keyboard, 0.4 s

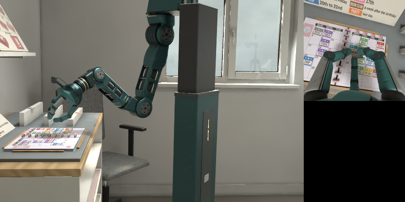R -391 248 1458, -64 76 -8, 14 22 97, 18, tips 0 -17 153, 15 9 152, -15 9 152. Base. Camera 1205, 0 12 99, 100 -2 0

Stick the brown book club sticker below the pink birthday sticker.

> d42 f15 s65 i1 q1 l4 x1
